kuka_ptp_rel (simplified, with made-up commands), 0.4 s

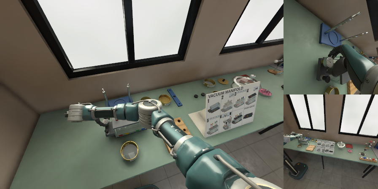R joints 65 -7 -88 70 36 -105 92, 513 135 106, -20 -21 -96, 91 -40 -10, 35, tips 14 22 124, 24 73 125, 7 71 125, -10 40 59, -21 39 54. Torso joints 780. Base. Head -12 46. Camera 133 -17 702, 68 -15 -72, -21 -98 0

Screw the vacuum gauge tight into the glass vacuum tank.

PTP_REL {A1 3.41, A2 6.82, A3 -6.01, A4 12.21, A5 -0.35, A6 11.75, A7 -14.02}
GRIP(41.3)
SET_thumb({thumb_x -0.4, thumb_y -7.9, thumb_z 0.8})
SET_index({index_x 0.3, index_y 6.3, index_z 0.1})
SET_middle({middle_x 0.0, middle_y 3.8, middle_z 0.2})
SET_ring({ring_x 0.1, ring_y -0.2, ring_z 1.7})
SET_little({little_x 0.0, little_y 0.0, little_z 2.1})
